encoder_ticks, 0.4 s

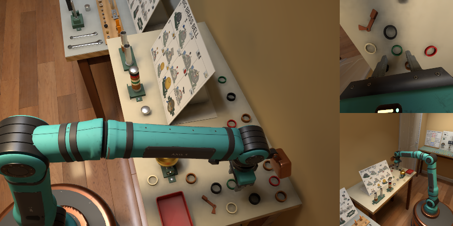R joints 29 9 95 0 76 -5, 660 -329 47, 0 0 -100, 41 91 0, 51. Camera 266 -535 959, 33 48 -81, 82 -57 0
2376,2150,3126,2049,2916,1995,51

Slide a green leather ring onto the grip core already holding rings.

2375,2150,3136,2049,2905,1996,51
